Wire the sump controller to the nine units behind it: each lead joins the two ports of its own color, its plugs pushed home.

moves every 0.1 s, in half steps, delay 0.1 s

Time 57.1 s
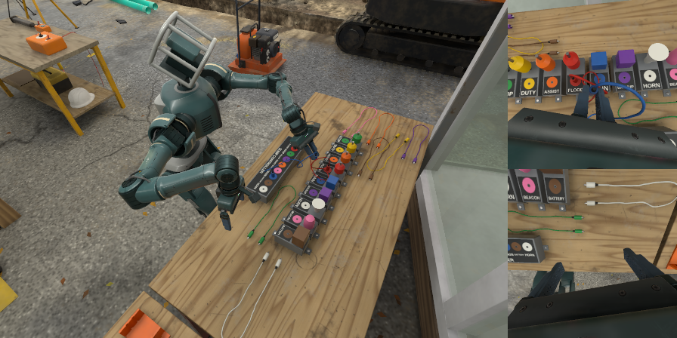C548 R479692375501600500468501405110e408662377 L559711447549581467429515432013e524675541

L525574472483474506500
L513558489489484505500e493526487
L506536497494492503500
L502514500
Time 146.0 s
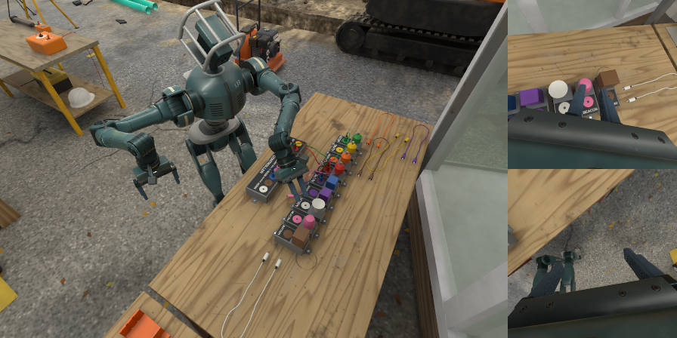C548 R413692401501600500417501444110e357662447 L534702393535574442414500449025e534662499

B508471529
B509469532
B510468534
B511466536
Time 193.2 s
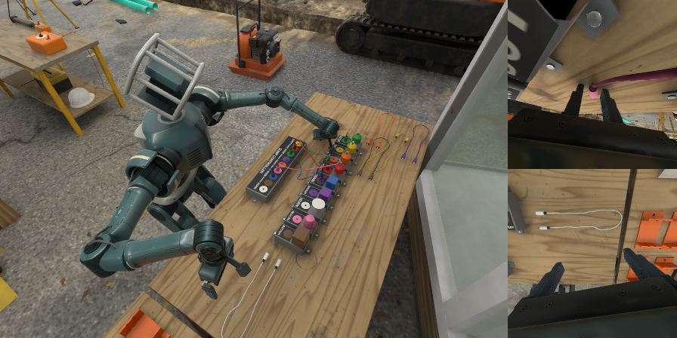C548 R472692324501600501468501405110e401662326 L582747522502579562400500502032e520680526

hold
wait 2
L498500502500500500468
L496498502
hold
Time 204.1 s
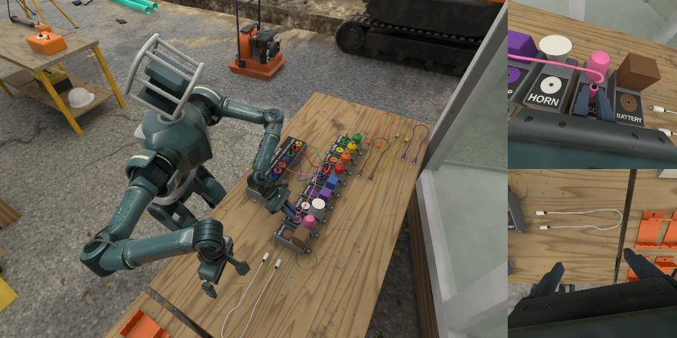C548 R472692325501600500468501405110e402662326 L532732392568558455445499417014e517686488

L504508498
L504506498
hold
hold
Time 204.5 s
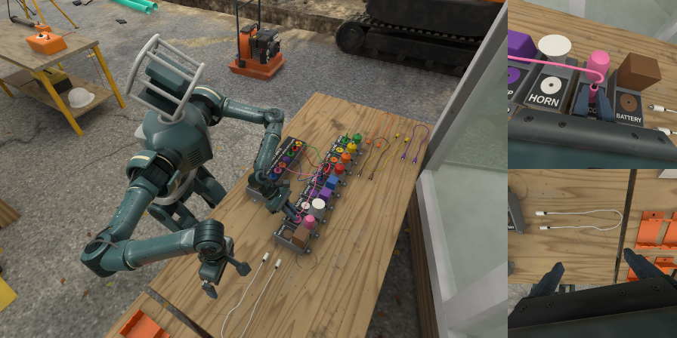C548 R472692324501600500468501405110e402662326 L532732392566561456445500417014e517685488

L504504500
L504500500
hold
hold
hold
L504498500
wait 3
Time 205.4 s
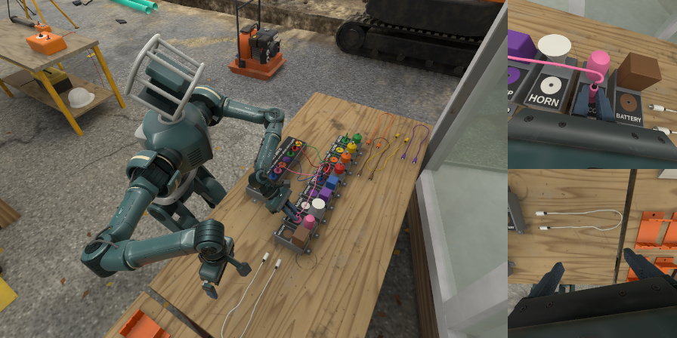C548 R473692324501600500468501405110e402662326 L532732392565562456445499417014e517685488

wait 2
L504486500
L502476498
L502466498e502474500
L502456498e502474500
L502456498
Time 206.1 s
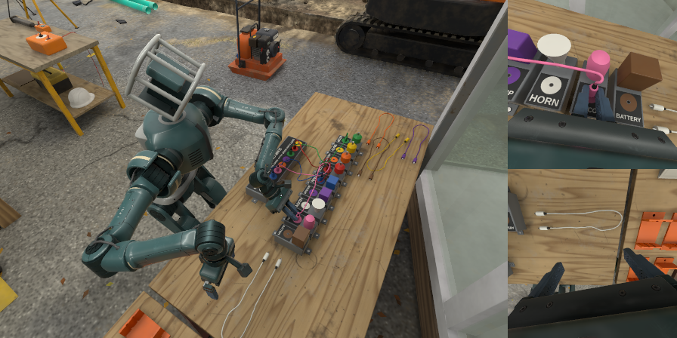C548 R473692324500600501468501405110e402662326 L533732392564564457445500417014e518684488

L500482502
hold
hold
L498502500
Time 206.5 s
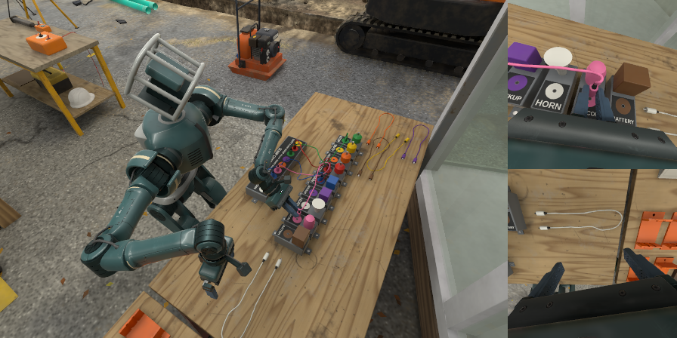C548 R473692324501600501468501405110e402662326 L533726392566561456445500417014e518681488

hold
hold
L498502500
L498502500
hold
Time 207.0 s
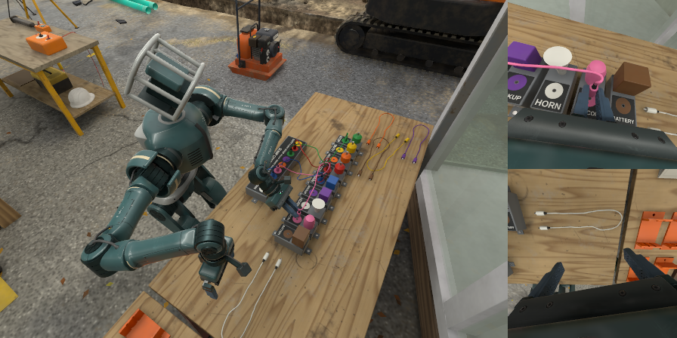C548 R473692324501600501468501405110e402662326 L533727391566561456445500417014e518681488

hold
L498506500
L498510500
L498514500
L498512500
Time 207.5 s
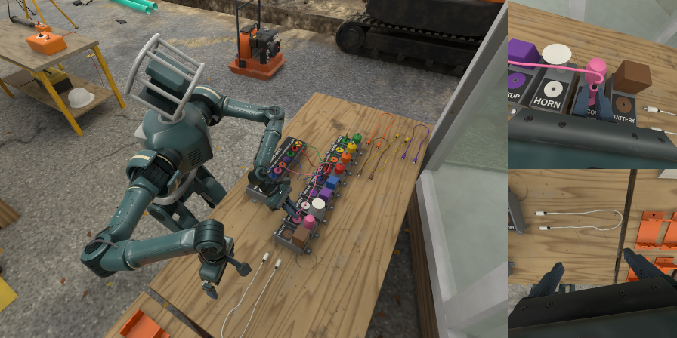C548 R473692324501600500468501405110e402662326 L532728391566561456445500417014e518682488

L498508500
hold
hold
hold
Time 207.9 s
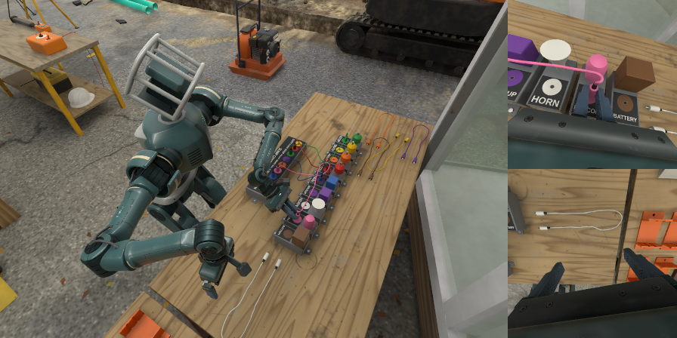C548 R473692324501600500468501405110e402662326 L532730391566561456445500417014e517683488

hold
hold
L502498502
hold
L500498500
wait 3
L500506500
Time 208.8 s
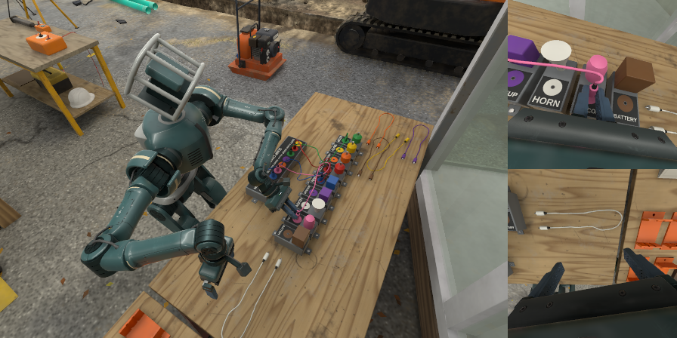C548 R473692324501600500468501405110e402662326 L532729392566561456445500417014e518683488

L500512500
L500514500
L500516500502500500500
L500520500
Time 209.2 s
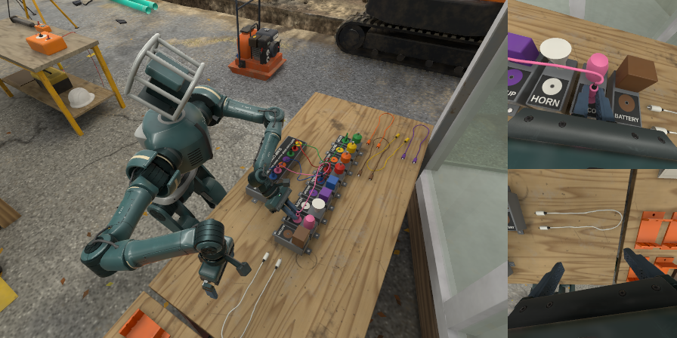C548 R472692324501600500468501405110e402662326 L532731392566561456445500417014e517684488

L500524500
L500528500
L500532500
L500532500
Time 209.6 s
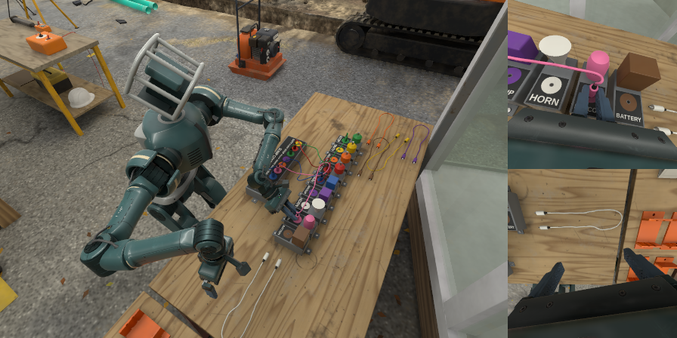C548 R472692325501600500468501405110e402662326 L532732392567560456445500416014e517685488

L500536500
hold
hold
L502528500
L502518500
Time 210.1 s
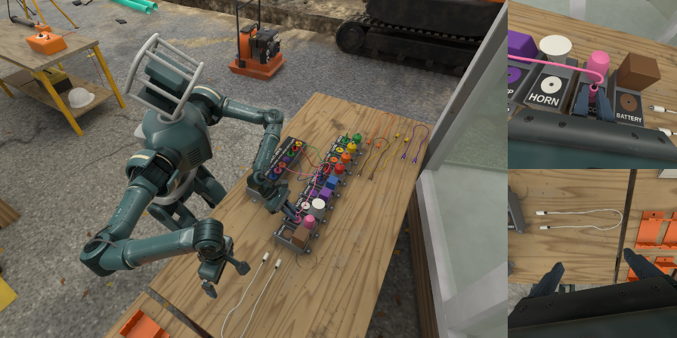C548 R472692325501600500468501405110e402662326 L532732392568558456445500416014e517686488

L502512500
L502506500
hold
hold
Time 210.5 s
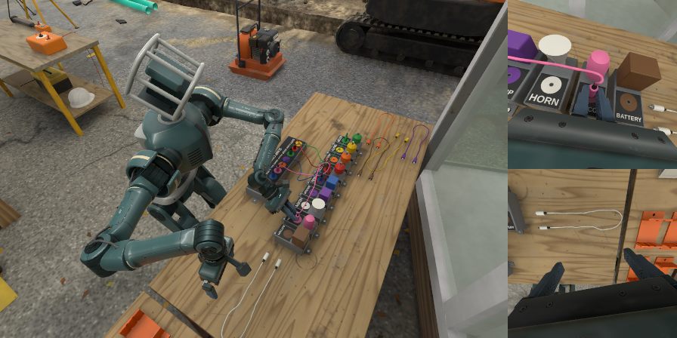C548 R472692324501600500468501405110e402662326 L532732392567560456445500417014e517686488

L500502500
L500500500
hold
hold
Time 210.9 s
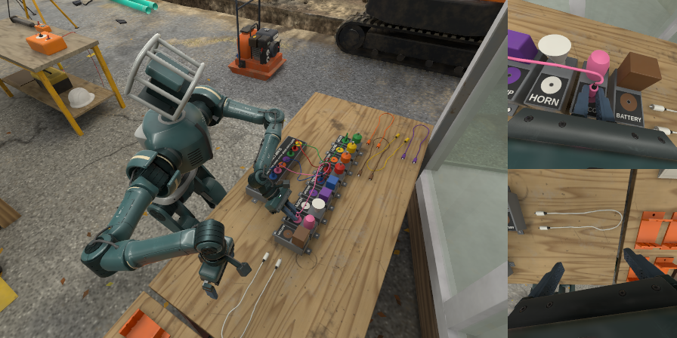C548 R473692324501600500468501405110e402662326 L532732392566561457445500417014e517686488

L500498500
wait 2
L500496500500500500511
hold
L500498500
hold
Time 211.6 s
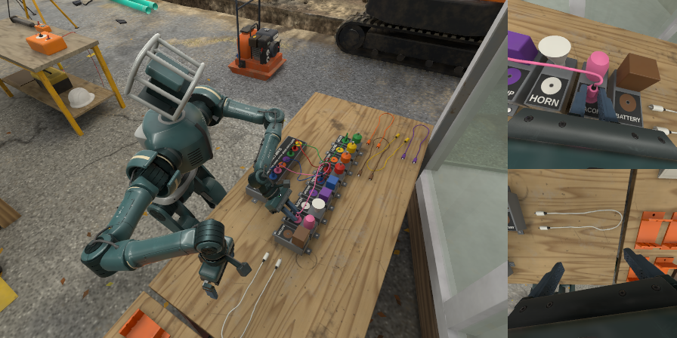C548 R473692324501600500468501405110e402662326 L532731391566562457445500417025e517685488

L498496502
L494484503500498502500
L487462507496496504500e504476504
L481438510493494507500
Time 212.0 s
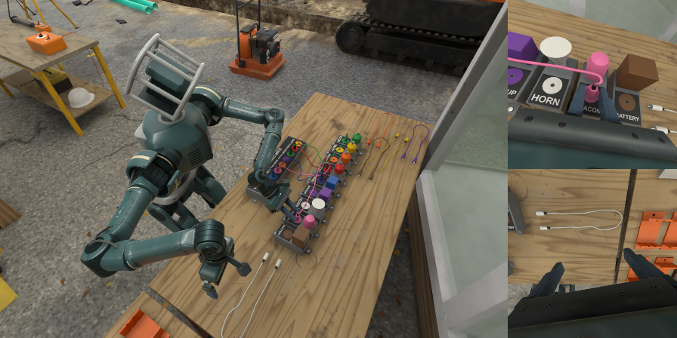C548 R473692324501600500468501405110e402662326 L532730392566562457445500416025e517685488

L481422512491490509500
L481420510491488511500
L485430509493490511500
L489450505495492508500e500476500
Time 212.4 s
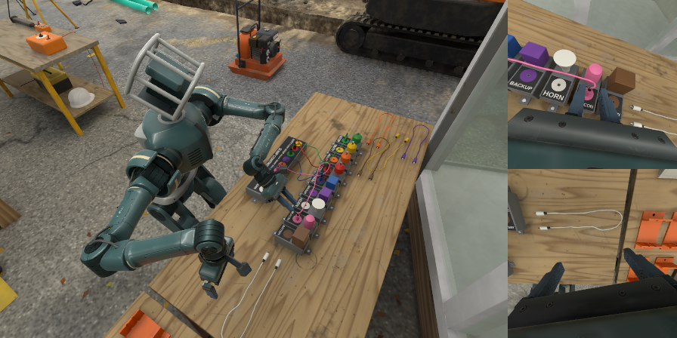C548 R473692324501600501468501405110e402662326 L528715394564564457451491413025e518678490

L496472504496494504500e500484500
Re498496502 L498490500498498502500e500492500
hold
hold
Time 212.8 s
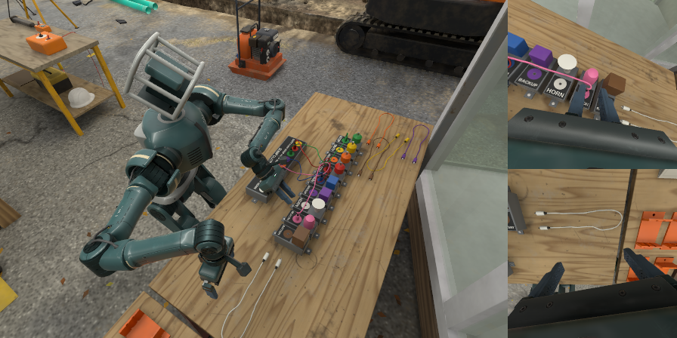C548 R473692324501600501468501405110e401661327 L526707395563565458455487412025e518674490

hold
hold
B500502499
B499504497
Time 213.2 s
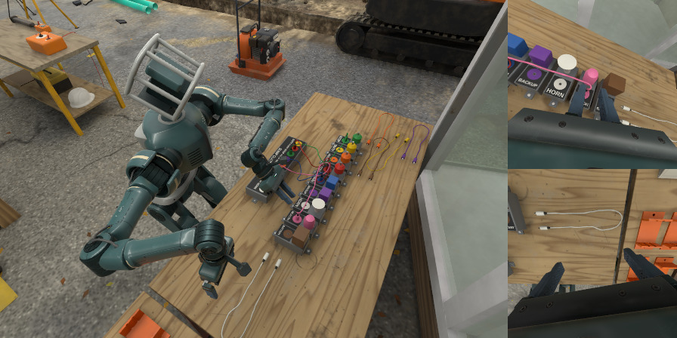C548 R473692324501600501468501405110e401661327 L527707395563565458455487412025e518674490

B498507495
B498509494
B498511493
B497513491
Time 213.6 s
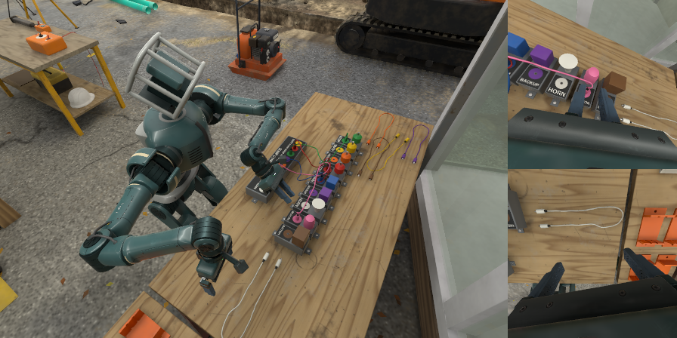C548 R471692327501600501466501406110e400661330 L526708397563565457454487412025e519674491

B497515489
B497517488
B496519487
B495521486
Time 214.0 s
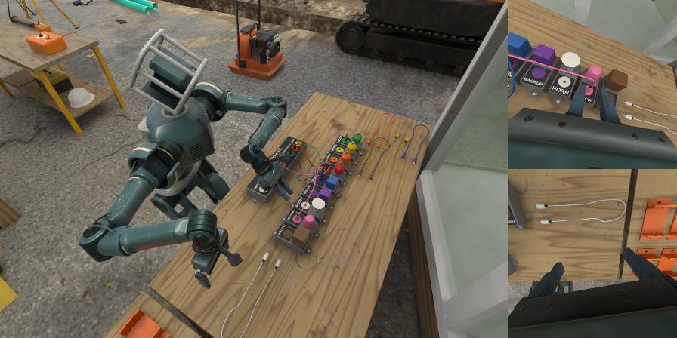C548 R468692331501600501464501407110e397661336 L525708399561565455451487414025e521674494

B495523484
B495525482
B495526481
B495528481
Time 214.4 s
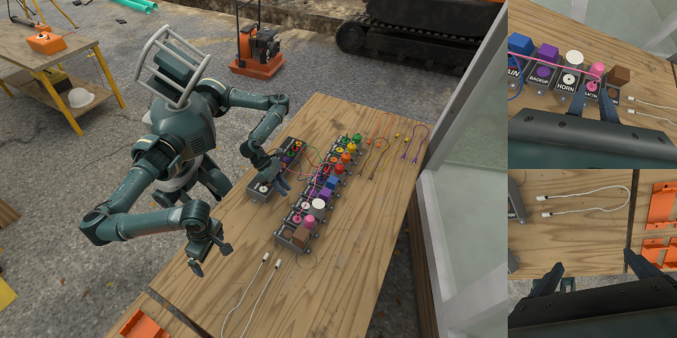C548 R462692340501600500459501409110e392661347 L523708405559565452447487416025e524674499

B494530480
B494531478
B494532477
B493534477
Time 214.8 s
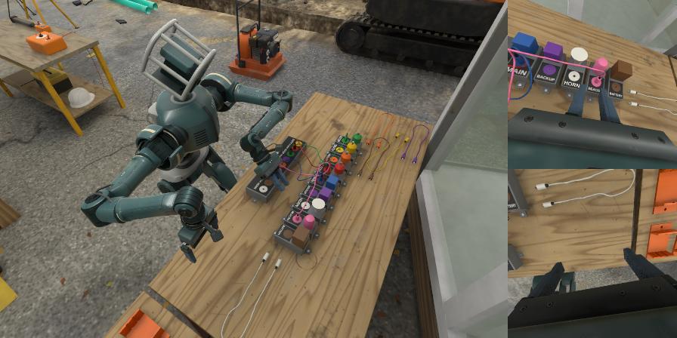C548 R456692350501600500453501412110e387661362 L521708411556565448441487420025e528674505

B493535476
B493536475
B493537474
B493538474
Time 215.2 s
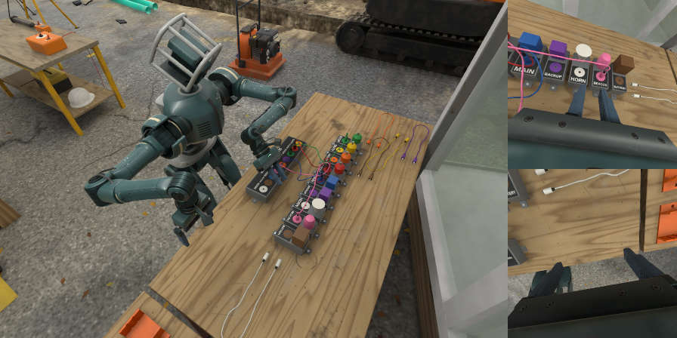C548 R450692363501600500447501416110e382661379 L519708419552565444436487425025e533674512

B492539473
B492539473
B492540472
B493540472
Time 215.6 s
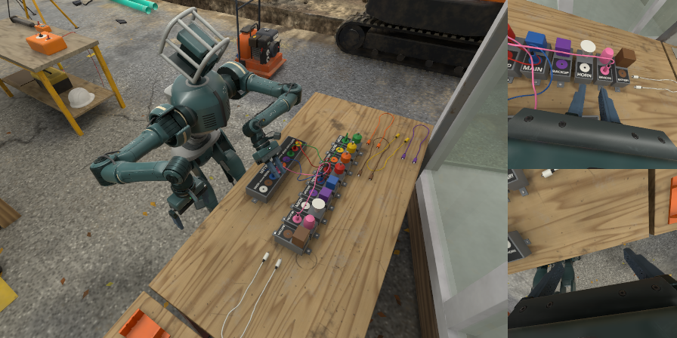C548 R445692377501600500440501420110e378661399 L518708428547565440430487430025e539674519

B492540472
B492540472
L500500500 B492541472
B493541471
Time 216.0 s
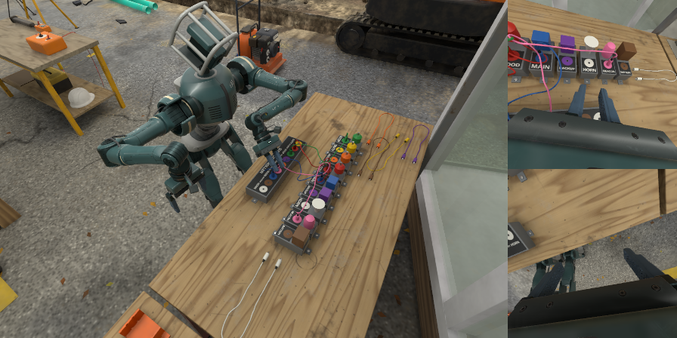C548 R440692393501600500433501426110e375661420 L517708436542565437424487436025e546674526

B492541472
B492540472
B492539473
B493539473
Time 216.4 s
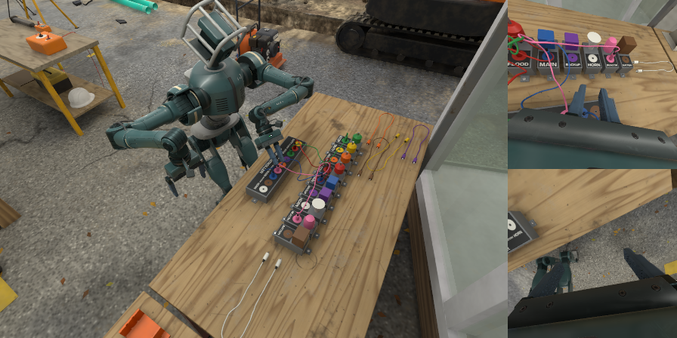C548 R437692408501600500427501432110e375661442 L518708445536565433419487443025e554674532

B493539473
B493538474
B493536475
B493535475
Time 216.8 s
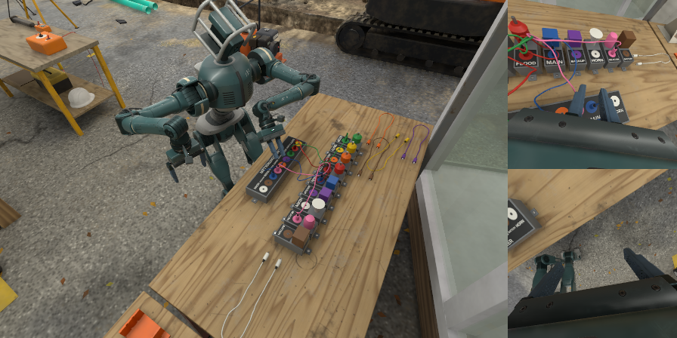C548 R435692423501600500422501438110e376661462 L519708454531565431414487450025e562674537

B493534476
B493534477
B494532478
B494530478
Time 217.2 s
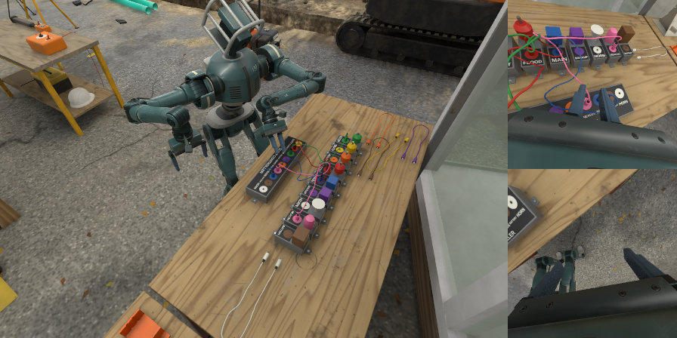C548 R435692437501600500417501444110e379661480 L520708461526565429411487456025e570674541

B494529480
B494528481
B495526482
B495524483
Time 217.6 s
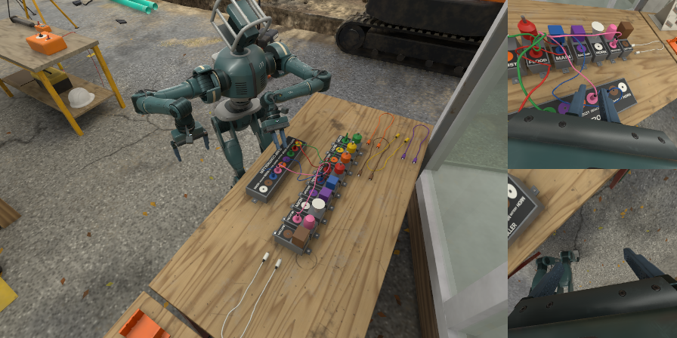C548 R435692448501600500414501449110e382661495 L522708468521565427409487462025e576674545

B496522485
B496520486
B496518487
B496516489
